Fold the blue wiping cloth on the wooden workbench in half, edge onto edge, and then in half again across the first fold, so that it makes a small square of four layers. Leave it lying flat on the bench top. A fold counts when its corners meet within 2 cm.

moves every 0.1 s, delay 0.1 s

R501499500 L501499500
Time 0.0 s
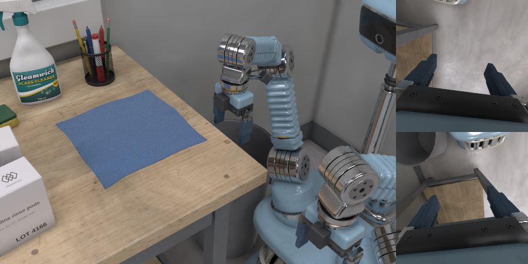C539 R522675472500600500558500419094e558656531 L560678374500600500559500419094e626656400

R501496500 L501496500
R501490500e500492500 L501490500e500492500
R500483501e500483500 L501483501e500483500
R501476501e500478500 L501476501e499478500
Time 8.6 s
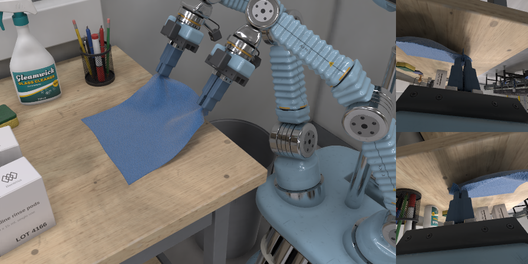C539 R479634479453582466559500419003e560631537 L504634443447576462559500419007e594637440

R526452490499500501500 L526450490492501511500
R525451490498500503500 L526450491491501512500
R523451491496500505500 L524450492490500514500
R520450493494501508500 L520450494489500515500
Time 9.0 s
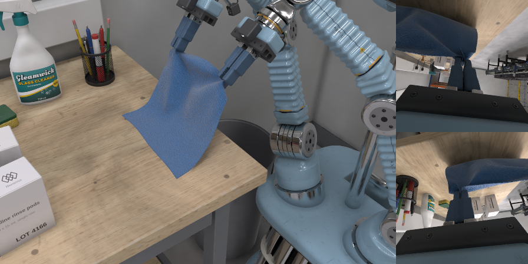C539 R489615475451580465559500419003e556630529 L515614440436562454558500419007e603632440

R513452496492501511500 L513452497489500515500
R506456498491500512500 L507456498489500515500
R499464498491500513500 L500465498490500513500
R495474494493500512500 L495476495493500510500
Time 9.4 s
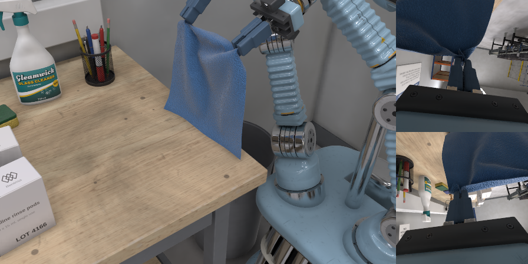C539 R493597474441568457558499419003e553629521 L519596438425540447558500419007e609631441

R489491491497500506500 L489493492
R484507486501500500500 L483508487501500499500
R479517483503500496500 L479517483503500496500
R478520483503500496500 L478521483504500495500
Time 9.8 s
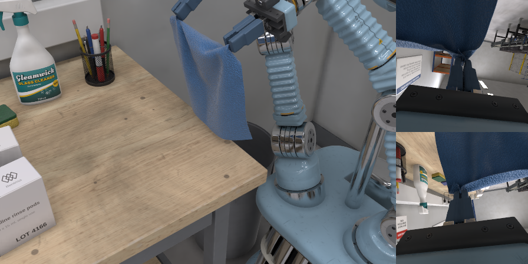C539 R487596470437563455558500419003e552629520 L513595434424535446558500419007e608631441

R476523482503500495500 L477523482504500495500
R476525482504500495500 L476524482504500495500
R474527480504500495500 L474527480504500494500
R473528479504500495500 L473529479504500494500
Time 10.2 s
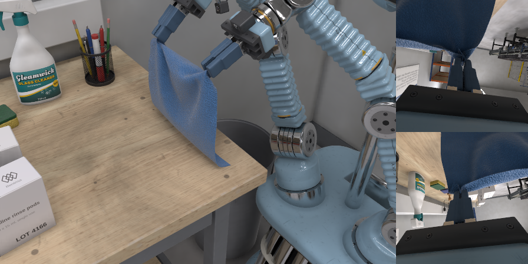C539 R477606462442570458558500419003e547630515 L503605427427544447558500419007e602633437

R472529479503500495500 L472530479504500496500
R472529478503500496500 L472530478503500497500
R473529478502500497500 L472530479502500497500
R473528479502500498500 L473528479502500497500
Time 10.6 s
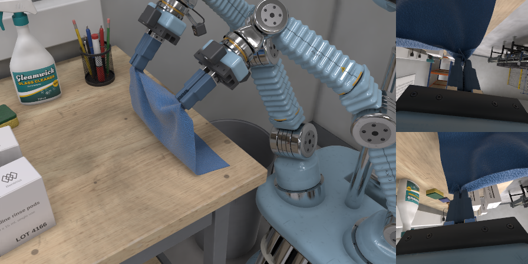C539 R464619453447575462558500419003e540633508 L490618418430551450558500419007e595635433

R474527481 L475526480
R478523483 L478523482
R488512490500500500500 L488513490
R497503496
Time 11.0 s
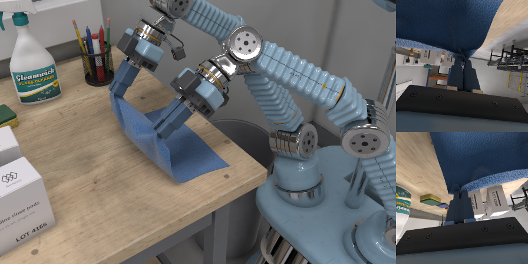C539 R454630446448577463558500419003e534636504 L480629410431553450559500419007e588639430

hold
hold
hold
R504498501 L503499500501501499500
R514500506501502498500 L511501504505502494500
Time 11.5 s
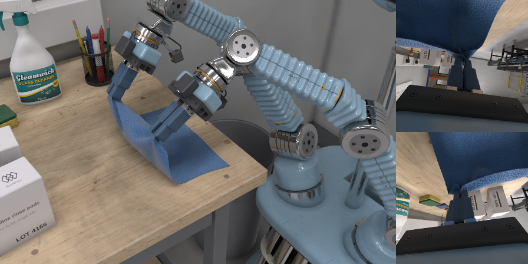C539 R454630446448577463558500419003e534636503 L480629410431553450559500419007e588639429

R526503512503503496500 L522504508508503489500
R534507516503503496500 L529508513510503486500
R536510517503503496500 L531511514510503485500
R536514519 L532515517509502487500
